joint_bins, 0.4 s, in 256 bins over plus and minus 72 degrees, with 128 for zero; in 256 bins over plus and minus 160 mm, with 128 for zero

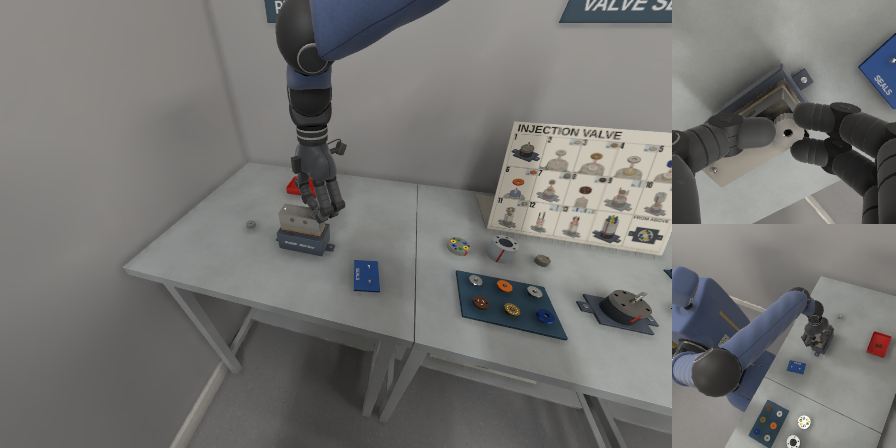R joints 137 11 -119 116 -54 34 -26, 607 73 118, 0 0 -100, -77 -64 0, 12, tips 0 -18 157, 15 16 159, -15 17 159. Torso joints 503. Base. Head 3 40. Camera 140 2 478, 76 4 -65, 5 -100 0

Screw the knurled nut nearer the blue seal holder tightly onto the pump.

123 131 134 128 120 126 201 0 128 127 129 128 130 129 128 129 129 128 128 128 128 128 128
